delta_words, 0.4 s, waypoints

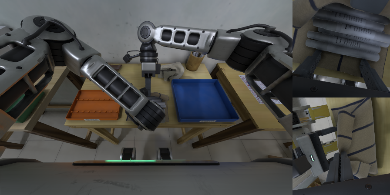R 7 328 246, 0 83 -56, 0 56 83, 2. L 10 425 183, 0 92 39, 100 0 0, 80. Base. Head 0 56. Camera 441, 0 83 56, 100 0 0

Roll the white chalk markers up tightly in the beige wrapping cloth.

R up 3 near 4 tipnear 1 close 2 L down 2 near 1 tipaway 0 B500500500 E499499
